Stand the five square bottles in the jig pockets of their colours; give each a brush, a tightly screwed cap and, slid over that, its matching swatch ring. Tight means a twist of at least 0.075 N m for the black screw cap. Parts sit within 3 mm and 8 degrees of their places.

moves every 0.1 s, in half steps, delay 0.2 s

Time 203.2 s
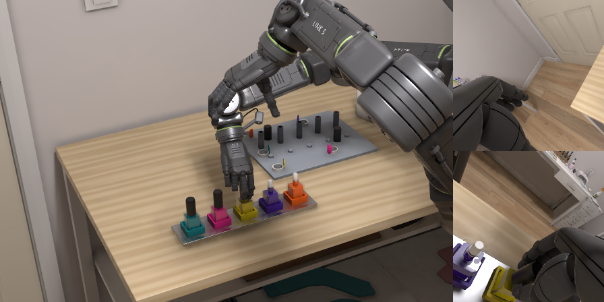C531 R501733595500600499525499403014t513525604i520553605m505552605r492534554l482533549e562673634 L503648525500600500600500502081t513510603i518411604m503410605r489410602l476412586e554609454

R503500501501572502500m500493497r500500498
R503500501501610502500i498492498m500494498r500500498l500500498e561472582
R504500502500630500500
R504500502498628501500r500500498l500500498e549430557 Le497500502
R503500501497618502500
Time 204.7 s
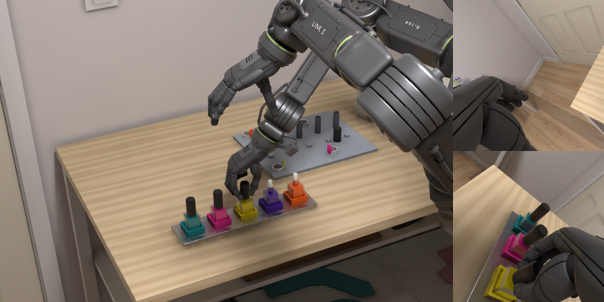C531 R502734595501600500401501485014t512526604i520553605m505552605r491535547l482534543e571652645 L503648525500600500600500502081t513510603i518411604m503410605r489410602l476412586e554609454

R503498501501562502500t499500500i500501500m500501500
R503498501501492502500t500499500i500502500m500502500e501500502
R503498501500428500500i500503500m500502500e531484535
R502498503500386500500t501498500i500503500m500503500
R504498502500368500500t501497500i500504500m500504500
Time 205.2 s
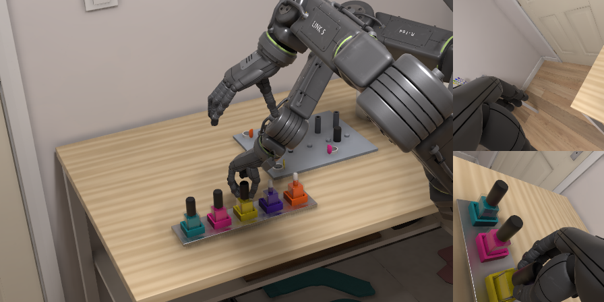C531 R501733595500600500410500543017t511524605i520553605m506553605r491535547l482535543e565657639 L503648525500600500600500502081t513510603i518411604m503410605r489410602l476412586e554609454

R504496502500374500500t500497499e528482527
R501496502498388501500t500498500r500499503l500498502
R496494500498404504500m500501500l501498502e509508511
R493494500496412505500r500499503e513556522
R496494500498408504500r500500503l500500501
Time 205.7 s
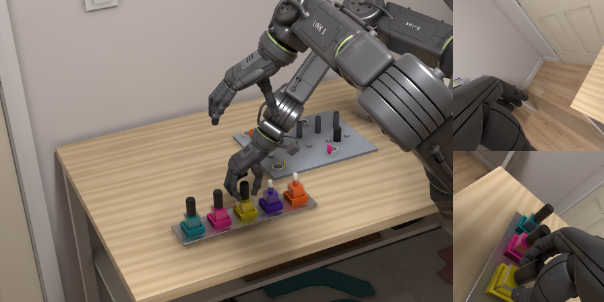C531 R502734595502600501406503465024t512521604i520558605m506557605r491535548l482534543e572652646 L503648525500600500600500502081t513510603i518411604m503410605r489410602l476412586e554609454

R501498502498394501500t501500500r500500504l500500503
R503498501498380501500l500500503
R503498498496366500500r500499502e461580451
R504496495494380501500r500500502
R504496495494420501500l500500501
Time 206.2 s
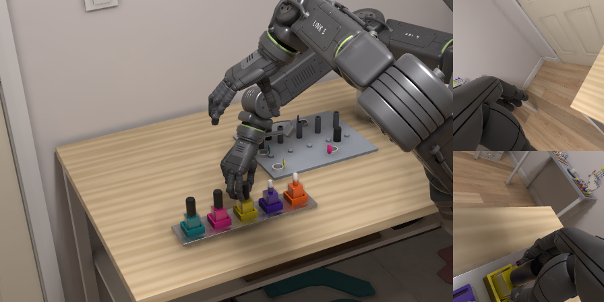C531 R501733596501600502449502414025t512521605i520558605m506558605r491534553l482533547e573667648 L503648525500600500600500502081t513510603i518411604m503410605r489410602l476412586e554609454

Rt500505500i500494500m500495500l500500503
R503500498r500500501
Rt500505500i500494500m500495500
R503502501t500505500i500494500m500495500
Rt500500499i499499500m500495500
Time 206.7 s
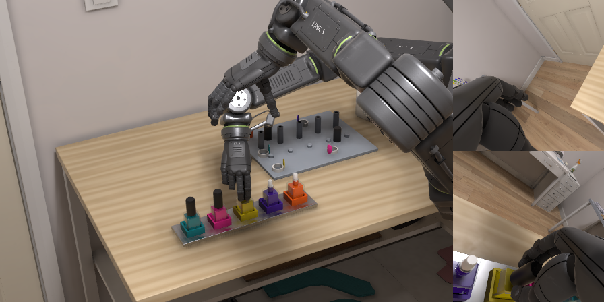C531 R501733595500600499500499400018t513524605i520554606m506554605r491534555l482533550e567674641 L503648525500600500600500502081t513510603i518411604m503410605r489410602l476412586e554609454

Rt500503499i499497499m500499499
Rt501509497i499494498m499497498r500500499l501500499
Rt502515496i499492497m499496497r500500497l501500498
Rt501512497i499493498
Rm500496499l501500498
R503498501500524500500r500500498l501500498
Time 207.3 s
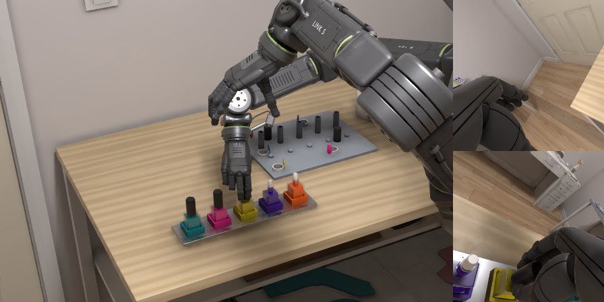C531 R501733595500600499500499400014t512525604i521552606m505551604r492534554l482533549e567674641 L503648525500600500600500502081t513510603i518411604m503410605r489410602l476412586e554609454

R503500501503568501500t502511497r500500498e536478544
R501500502503606501500t502512497i498492498r500500498l500500498
R503500501501622502500i498492497m500496498r500500498l500500498e539430549
R503500501497622502500t503513496i498491497m500495498r500500498e520396521
R504500500497610502500t503514496i498490497r500500498l500500498e501384495
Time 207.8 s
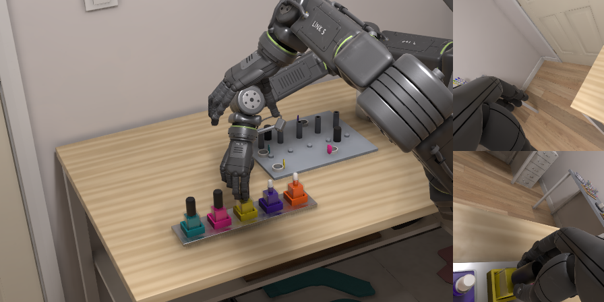C531 R501734595500600502464502407013t512526604i520553606m505551605r492534551l483533546e571671645 L503648525500600500600500502081t513510603i518411604m503410605r489410602l476412586e554609454

R504500500497598502500r500501498e495406484
R506500499496588500500l500501499e500470496
R506500499497596499500r500501498l500501499
R503500501498616501500
R501500502500636504500
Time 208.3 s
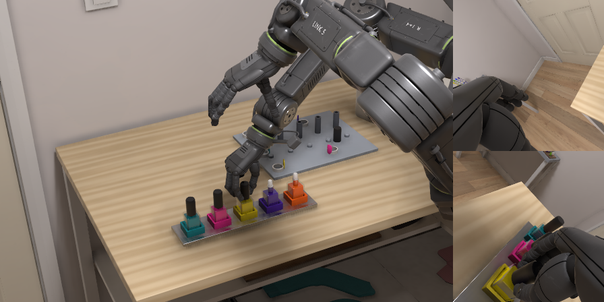C531 R501734595501600501411501454013t511526604i520553606m505551605r492535549l482533544e573654647 L503648525500600500600500502081t513510603i518411604m503410605r489410602l476412586e554609454

R500500500500646504500e452542452
R500498500500626504500t502507498i499495498m500497499e450522444 Le496504500
R500496500502582503500t500501500i500501500m500501500
R500498500501520502500t500499500
R501496502503454501500t500499500i500502500m500502500
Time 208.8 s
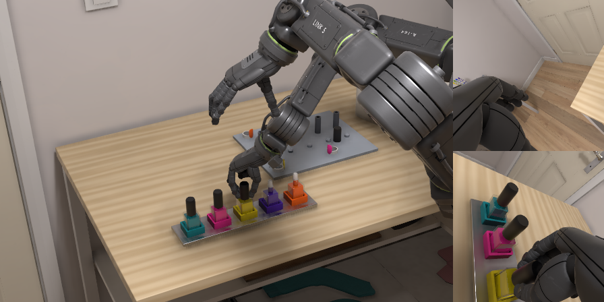C531 R501734595500600499407501538014t511526604i520553606m505551605r492535548l482534543e568660643 L503648525500600500600500502081t513510603i518411604m503410605r489410602l476412586e553608454

R501498502500406500500t501498500i500502500m500502500e538486543
R504498502500380500500t501498500i500503500m500503500
R504498502500378500500t501496500i500505500m500505500r500499502l500500502
R503496501498390501500t501497500i500503500r500499505l500499503e516462511
R500494500498402501500t501498500r500500504
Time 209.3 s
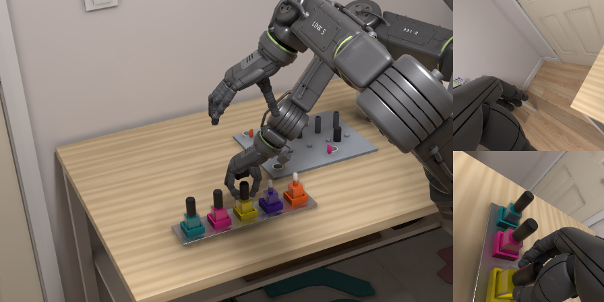C531 R501734595501600500400501498020t511523604i520556606m505555605r492535548l482534543e570659645 L503648525500600500600500502081t513510603i518411604m503410605r489410602l476412586e553609454

R496494500499410503500r500500503l500499504e507508508
R496494500498412504500r500500502e511566519
R498496501497410502500l500500503
R502496503497398502500r500500502
R503496501498386501500
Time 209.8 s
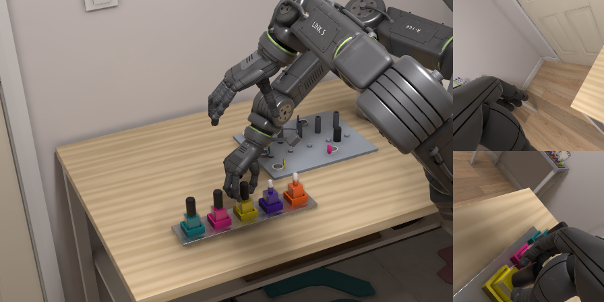C531 R501734595501600501423501436025t512521604i520559606m505558605r492534553l482532548e573657648 L503648525500600500600500502081t513510603i518411604m503410605r489410602l476412586e553609454

R503496498497400502500r500500502
R504496495496432500500t501501500i500497499
R502498496t501505500i500493499m500495500
R503502498
R503502501501498502500t500505500
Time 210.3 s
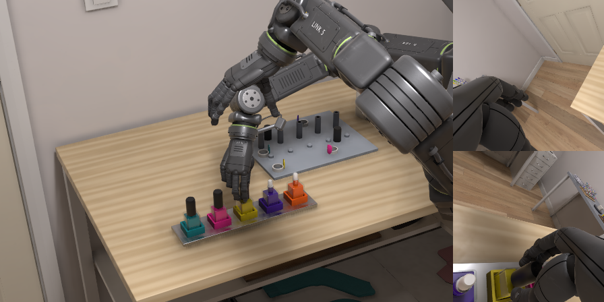C531 R501733595500600500475500403024t512521604i520557605m505558605r492534555l482533550e571673646 L503648525500600500600500502081t513510603i518411604m503410605r489410602l476412586e553609454

Rt500499500i499500500m500495500
Ri499501500m500495500
Rt500502499i499499500m500500499
Rt501510498i500496500m500499499r500500499
Rt501513497i500494499m500497498r500500497l501500498
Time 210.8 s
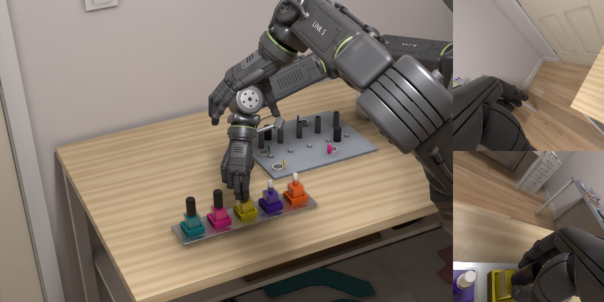C531 R501734595500600500478500402018t513523605i520554605m505552606r492534555l482533550e571674645 L503648525500600500600500502081t513510603i518411604m503410605r489410602l476412586e553609454

Rt500507499i500496499m500497499
Rt500507498i499495498m500496498
R502500499500510500500t501512496i498493497m500494497r500500498l501500498
R502500499500526500500t502515495i498492497m500493497r500500498e509488511
R503502501500540500500t502516495i499491497r500500498l500500498
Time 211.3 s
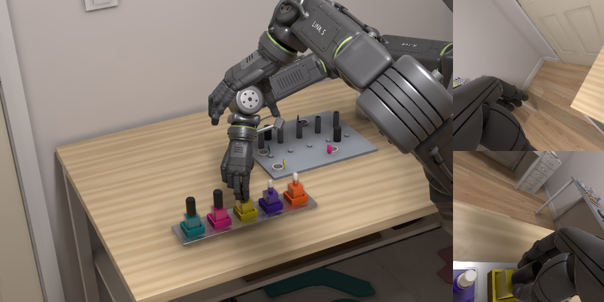C531 R501734595500600500478500403015t512525604i520553605m505552605r492534552l482533548e571674645 L503648525500600500600500502081t513510603i518411604m503410605r489410602l476412586e553609454

R503502501500550500500r500500498l500500498
R503504501498552501500t502514496r500500498
R503504501498554501500r500500498l500501498e515468517
R503506501498552501500t503516494i498491497m499493497
R503506501500554500500t504519493i497490496m499492497r499501499
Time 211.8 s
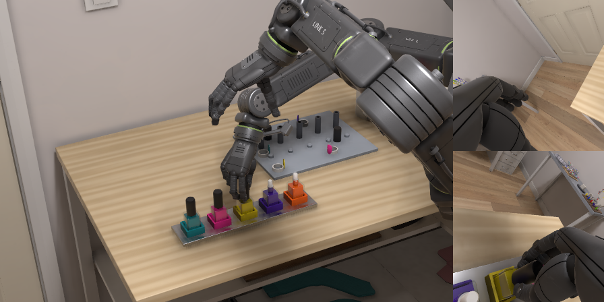C531 R501734595500600500451500413013t512526604i521553605m506552604r492534550l482533545e574670648 L503648525500600500600500502081t513510603i518411604m503410605r489410602l476412586e553609454

R503506501502562499500t505521492i497489496m499491497l500501499
R504506500502576499500i497488496m500492497r500501499e492448491
R504506500500586500500r500501499
R503506498500594500500l500501499
R503506498498598501500
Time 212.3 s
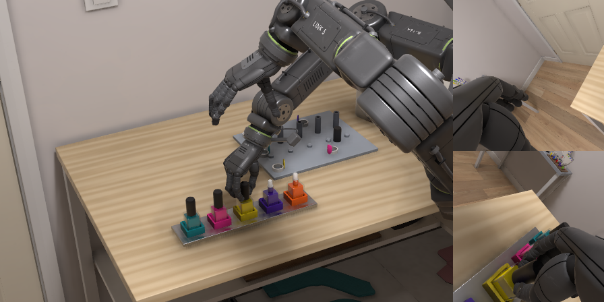C531 R501734595500600501418501442012t512527604i520553605m505550604r492534548l482534543e574660649 L503648525500600500600500502081t513510603i518411604m503410605r489410602l476412586e553609454

R502506499499600503500
R502504499499600503500
R502504499501600502500t505520493r500501499e461524463
R502504499501582502500e463508462
R500504500503552501500
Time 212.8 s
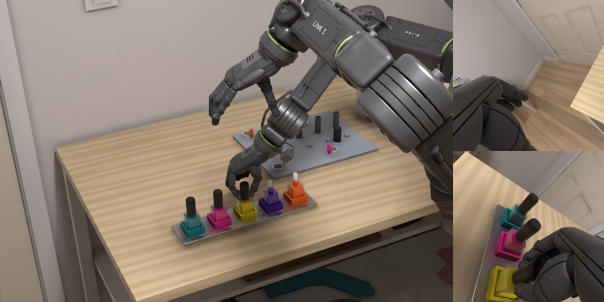C531 R501734595500600499400500505012t511527604i519553605m505551604r492535547l482535543e573663648 L503648525500600500600500502081t513510603i518411604m503410605r489410602l476412586e553609454

Rt509521492
hold
hold
Rt512521492
Rt509515496i499493498m500494498
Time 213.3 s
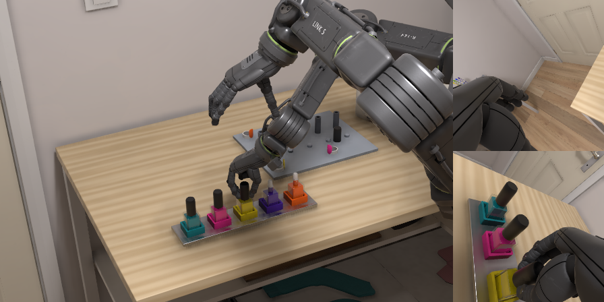C531 R501734595499600500406500534012t508527604i519551605m505551604r492536547l482535542e568664643 L503648525500600500600500502081t513510603i518411604m503410605r489410602l476412586e553609454

Rt502504499i500498499m500498499
R501502502t500499500i500501500m500501500
Rt500499500m500501500
Rt500498500i499502500m500502500
R503494501t500498500i500503500m500503500
R503486501t502495500i500507500m500507500r500500501l500500501
R503468501500500500500t504495500i500508500r500499503l500499503
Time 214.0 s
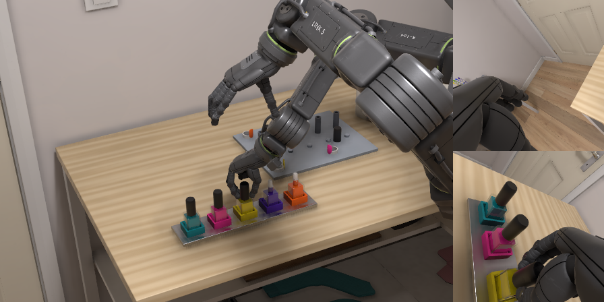C531 R501734595500600500406500534016t507524604i520552605m505553605r492536547l482535542e568664643 L503648525500600500600500502081t513510603i518411604m503410605r489410602l476412586e553609454

R503452505i500504501r500498506l501498505
R506434522500494500500t503498501r500500504l500499503e522460521
R510428548500488500500r500499502l501498503e543454540
R515438582500478500500m500500501r500500502l500499502e567464560
R522458609500472500500t501501500l501499502e590474574
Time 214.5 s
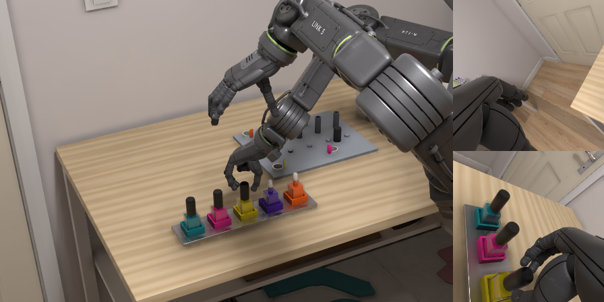C531 R501728596500600500406500534029t511519604i520560605m505559605r492534551l482534546e569660644 L503648525500600500600500502081t513510603i518411604m503410605r489410602l476412586e553609454

R524478628500466500500r500500503
R525492634500464500500l500500501
R526498636500464500500l500500501
R526498636500464500500r500500501
R526498636500464500500l500500501e581504537
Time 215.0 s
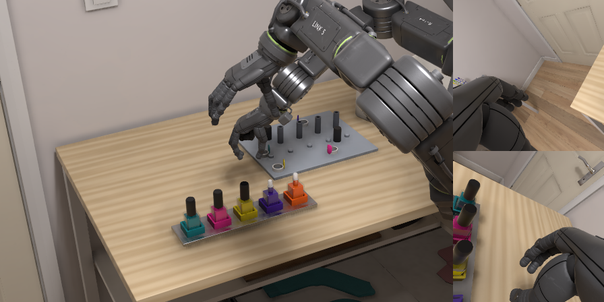C531 R505720616500600500401500515028t512519605i520559606m505559606r492534554l482532549e586655658 L503648525500600500600500502081t513510603i518411604m503410605r489410602l476412586e553609454

R526498636500464500500e571506529
R524498635501464502500e560510522
R524500635501464502500
R524500635501464502500
R525502634501464502500
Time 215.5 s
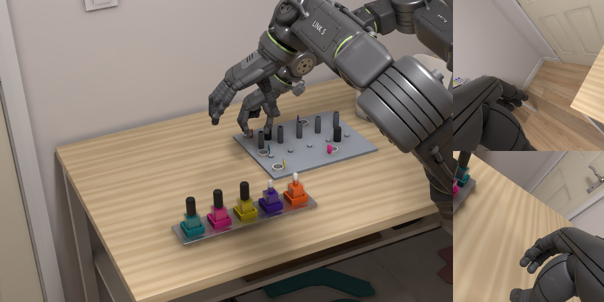C531 R510720644501600499400500490028t512519605i520559606m505559606r492534555l482532550e603657666 L503648525500600500600500502081t513510603i518411604m503410605r489410602l476412586e553609454

R525506634501464502500
R526516627501464502500
R520534602501470502500
R516552572501478502500
R508556540
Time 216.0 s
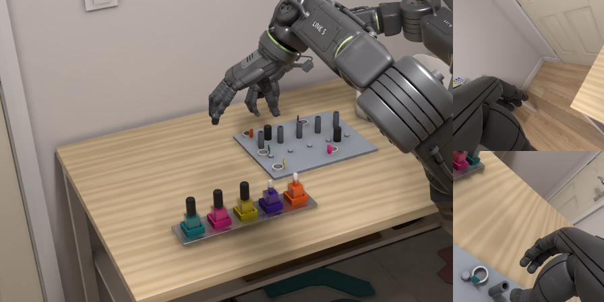C531 R515721671500600500406500467028t512519605i520559606m505559606r492534555l482532550e608664667 L503648525500600500600500502081t513510603i518411604m503410605r489410602l476412586e553610454

R505548516502494499500e477522493
R503530505e487508494
hold
hold
hold
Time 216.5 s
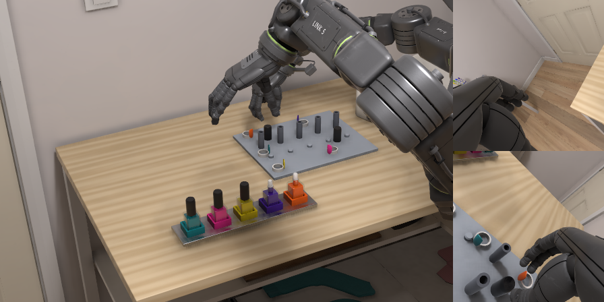C531 R517731681500600499410500457028t512519605i520559606m505559606r492534555l482532550e604670666 L503648525500600500600500502081t513510603i518411604m503410605r489410602l476412586e553609454

R501498497
hold
hold
hold
R500496496
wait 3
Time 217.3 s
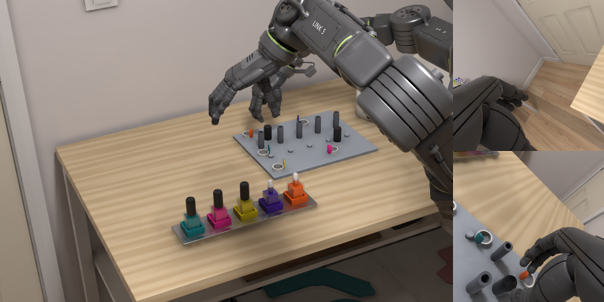C531 R517731681500600500410500457028t512519605i520559606m505559606r492534555l482532550e604670666 L503648525500600500600500502081t513510603i518411604m503410605r489410602l476412586e553609454

R501500497
R502512496
R502524496
R503536498
R503542498
R503536498
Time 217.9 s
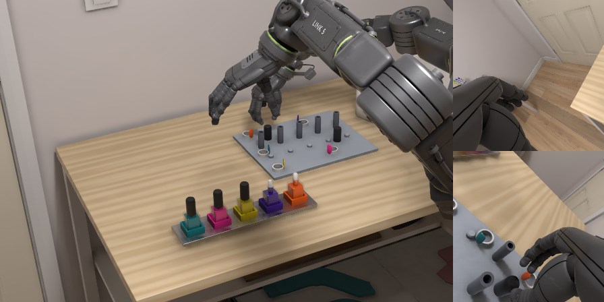C531 R517734680500600500410500457028t512519605i520559606m505559606r492534555l482532550e603670666 L503648525500600500600500502081t513510603i518411604m503410605r489410602l476412586e553609454

R503526498t500503500i500496500m500496500
R501514497t500505500i500494500m500494500
Rt500505500i500494500
R501502497t500505500i500494500m500494500
Rt500504500i500494500m500494500
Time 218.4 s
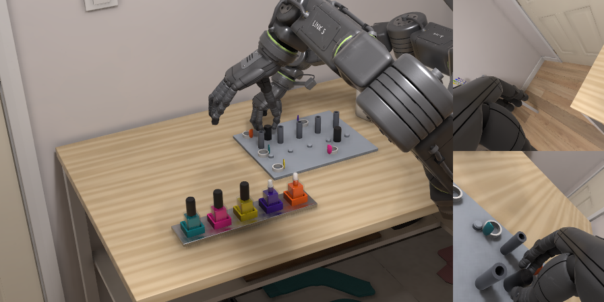C531 R517740681500600500410500457020t512522605i520555606m505555606r492534555l482532550e602674665 L503648525500600500600500502081t513510603i518411604m503410605r489410602l476412586e553609454

Rt500499500m500498500
Rt501505499i500498499m500498499
Rt501511497i499497498m500497498r500500498l500501498
Rt502516495i499496498m499495497l501500498
Rt501514496i499495498r500500497
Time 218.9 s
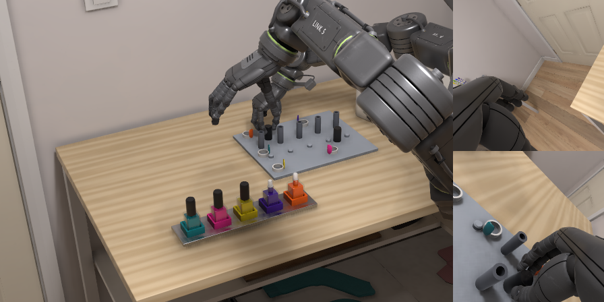C531 R517740680500600500410500457016t512523605i520551606m506552606r492534555l482532550e602674665 L503648525500600500600500502081t513510603i518411604m503410605r489410602l476412586e553609454

R502494499i499493498m499493497l501500498
R502478499i499492498r500500498
R502454499r500500498l500500498
R502420499
R502396492500498500500r500500498l500500498e517454508
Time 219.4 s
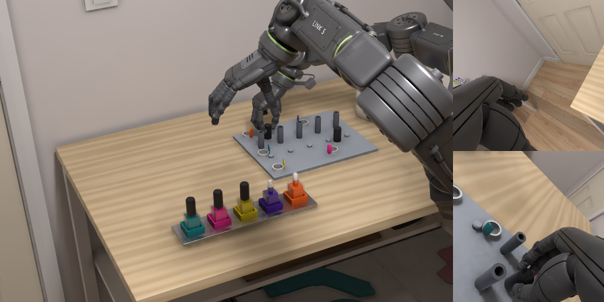C531 R517739681500600500410500457014t513525604i520552606m505552605r492534552l483533547e602674665 L503648525500600500600500502081t513510603i518411604m503410605r489410602l476412586e553609454

R503396470500488500500e514450508
R502412442500476500500m500494498r500500498l500501498
R501440417500464500500
R501462401500458500500
R501478390500454500500r499501499l500501499
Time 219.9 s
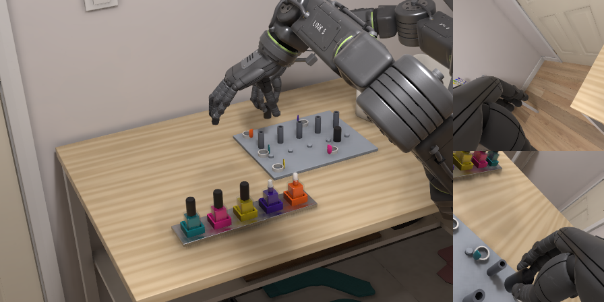C531 R517721676500600500413500451014t513525604i520551606m505552605r492534549l482533544e606666667 L503648525500600500600500502081t513510603i518411604m503410605r489410602l476412586e553609454

R501486387498452501500
R501490387497450499500e475496490
R501492387497450499500e468496489
R501492387499450498500r500501499l500501499e461494486
R501492387500452500500e458498485
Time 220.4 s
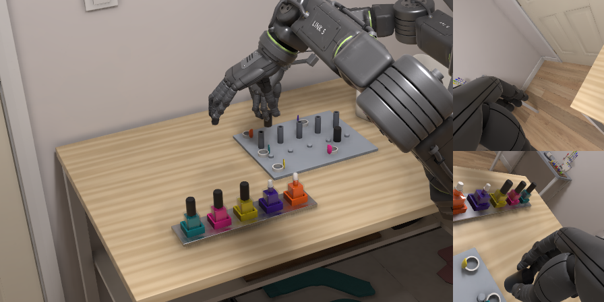C531 R517717654500600500433500426014t513525604i520551606m505552605r491535548l482534543e604664666 L503648525500600500600500502081t513510603i518411604m503410605r489410602l476412586e553609454

R501492387500452500500e456496482
R501492387500452500500
R502492389500452500500
R501492387498452501500
R502496389497450499500
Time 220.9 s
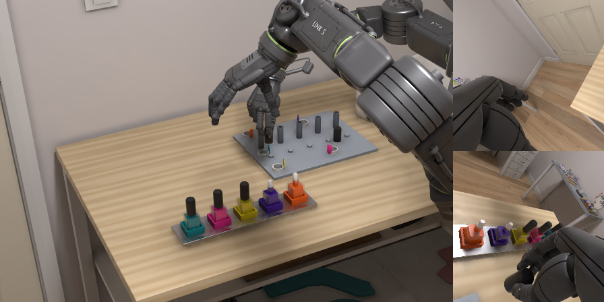C531 R516716632500600500462500407014t513525604i520551606m505552605r491536547l482535542e596663663 L503648525500600500600500502081t513510603i518411604m503410605r489410602l476412586e553609454

R501500390497452499500e435502462
R502506391500452500500
R502514398500456500500
R503522423500466500500
R501526452
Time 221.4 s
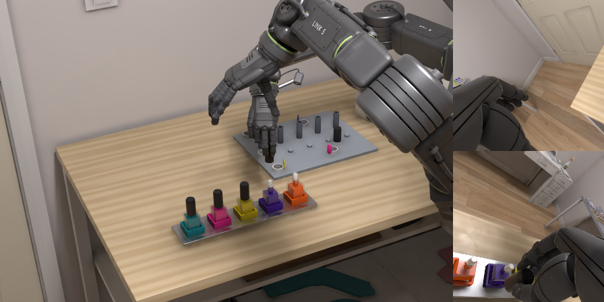C531 R516716609500600500495500400014t513525604i520551606m505552605r491536547l482535542e585663657 L503648525500600500600500502081t513510603i518411604m503410605r489410602l476412586e553609454

R503520477498490501500
R502512492
Rt500512497
R502500499500500500500
hold
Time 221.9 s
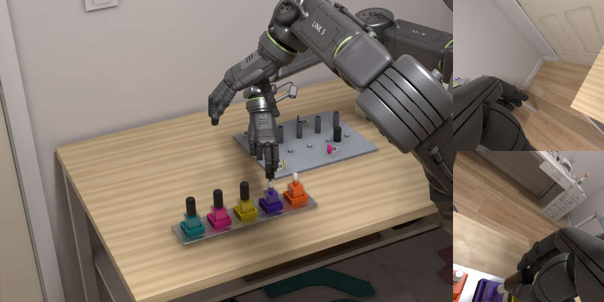C531 R516720601500600499508499400014t513525604i520551606m505552605r491536547l482535542e579666653 L503648525500600500600500502081t513510603i518411604m503410605r489410602l476412586e553609454

hold
R504504502
R505510504
R505516504
R504520502
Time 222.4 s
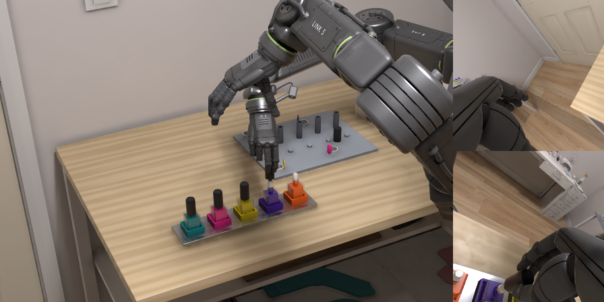C531 R516720601500600500507500400014t512525605i520551606m505552605r491536547l482535542e578666653 L503648525500600500600500502081t513510603i518411604m503410605r489410602l476412586e553609454

R503524501
R502528499
R502526499
R502520499
R502512499
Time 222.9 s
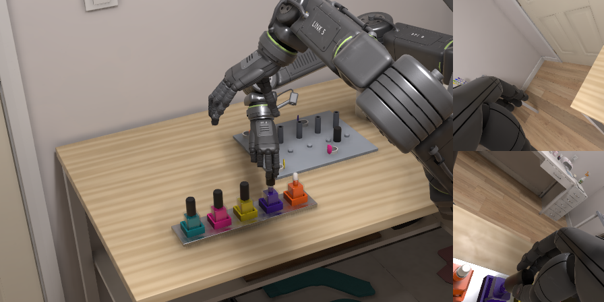C531 R516725602500600499507499400014t512525605i520551606m505552605r491536547l482535542e579668653 L503648525500600500600500502081t513510603i518411604m503410605r489410602l476412586e553609454

Rt501514496m501495498
hold
R503502501
hold
hold
R502500499500546500500t502515495i498492497m499493497e527484521
